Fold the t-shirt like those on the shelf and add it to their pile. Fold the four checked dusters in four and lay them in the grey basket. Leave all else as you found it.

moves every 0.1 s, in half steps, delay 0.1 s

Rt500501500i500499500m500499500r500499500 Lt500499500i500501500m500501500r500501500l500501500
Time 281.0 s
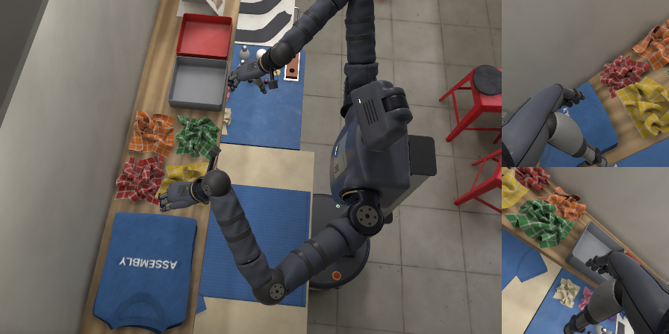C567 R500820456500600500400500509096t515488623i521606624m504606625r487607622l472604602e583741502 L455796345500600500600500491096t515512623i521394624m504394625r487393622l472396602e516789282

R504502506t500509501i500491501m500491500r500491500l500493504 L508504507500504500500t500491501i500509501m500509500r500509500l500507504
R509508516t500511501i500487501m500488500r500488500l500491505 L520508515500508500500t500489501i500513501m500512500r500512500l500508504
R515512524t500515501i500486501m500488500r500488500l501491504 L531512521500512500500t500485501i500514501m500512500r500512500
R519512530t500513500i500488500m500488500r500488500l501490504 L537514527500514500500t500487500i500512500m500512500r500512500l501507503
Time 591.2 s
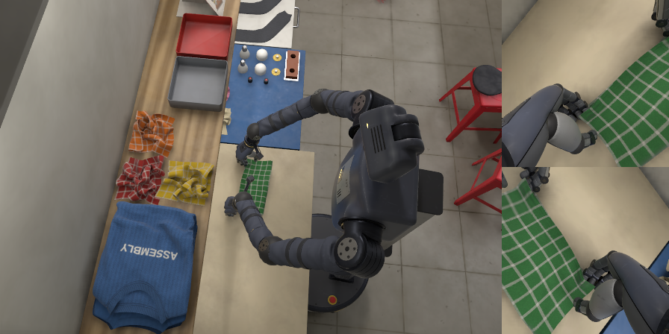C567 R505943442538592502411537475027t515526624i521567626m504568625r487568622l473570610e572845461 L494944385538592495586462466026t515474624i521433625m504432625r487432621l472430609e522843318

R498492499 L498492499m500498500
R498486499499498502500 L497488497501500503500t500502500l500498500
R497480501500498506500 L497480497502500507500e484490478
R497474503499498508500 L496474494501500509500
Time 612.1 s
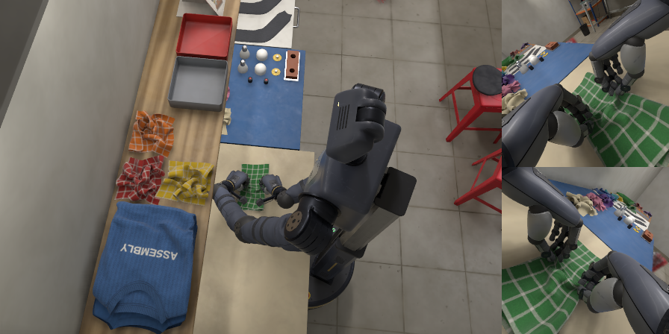C567 R519945410481598509471486595000t517544622i521558625m504557624r488554621l472556609e600863409 L498945412521598505453514413001t517457622i522442625m504442624r487445622l473444609e502851337

R502478501r500499500 L500476500t500487495r500501500e481494475
R502476501 L500474500e483496475
R502474501i499489496 L500474500
R500470500500498500500e513500511 L500470500m500505498
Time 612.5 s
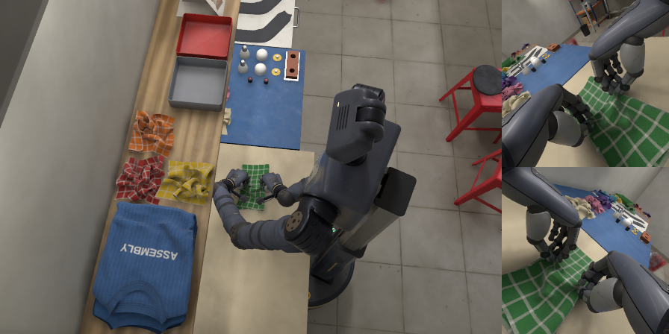C567 R519940410481598509471486595000t517544622i521558625m504556624r488553621l472555609e603863410 L498940412520598505453514413001t517457622i522442625m504442624r487446622l473444609e498851332

R502466501500496500500 L501464498500496500500
R503460503500492500500 L501458498500492500500
R505454504500486500500 L501454496501490498500l500501500
R504450506499484502500 L504452495499488497500
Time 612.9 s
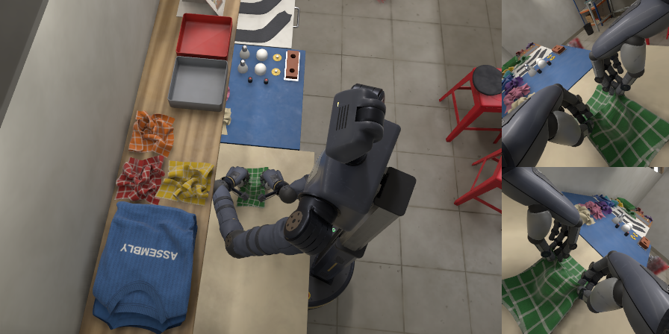C567 R520932410480598508467486593000t517544622i521559625m504555624r488553621l472555609e607862412 L498931412520598506457514411001t517457622i522442625m504442625r487446622l473444609e495849324

R506450506499484502500 L504450493498486499500
R506450508500482500500 L504450493500486500500
R504452508500482500500 L504450493501486498500e479480463
R504456508499482502500 L504454495499486497500
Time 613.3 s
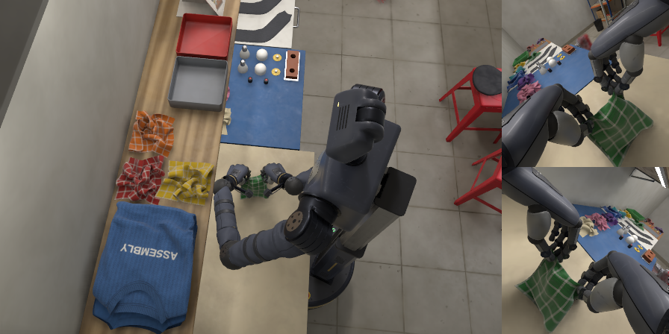C567 R521920412479598505455486588000t517545622i521558625m504555624r488553621l472555609e614861418 L499920410520598508466514407001t517457622i522442625m504442625r487446622l472445609e490846315

R504460508499484502500 L504460495498488499500
R502468505500488500500e511496529 L504468495500490500500
R501476503500492500500 L501474496501492498500
R501486503
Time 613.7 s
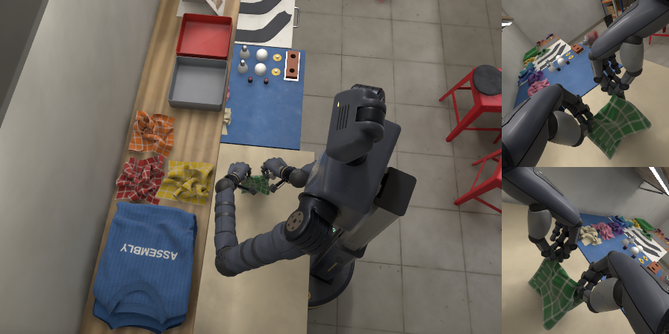C567 R521912413478598502446486583000t517545622i521558625m504555624r488553621l472555609e618859424 L500912409520598509475514404001t517457622i522442625m504442625r487446622l472445609e487843309

R500496500500498500500 L500496500
R499500502
hold
hold
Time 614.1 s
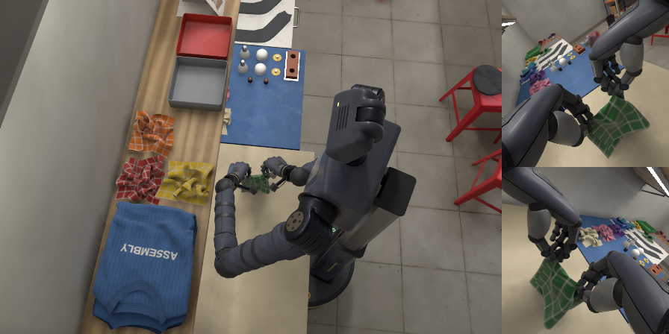C567 R521911413478598502444486582000t517545622i521558625m504555624r488553621l472555609e619859426 L500911409520597509476514404001t517457622i522442625m504442625r487446622l472445609e487843307

hold
hold
hold
hold
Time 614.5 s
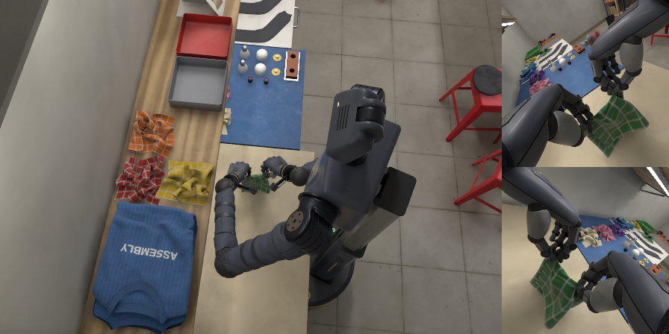C567 R521911413478598502445486582000t517545622i521558625m504555624r488553621l472555609e619859426 L500911409520597509476514404001t517457622i522442625m504442625r487446622l472445609e487843307

hold
hold
hold
hold
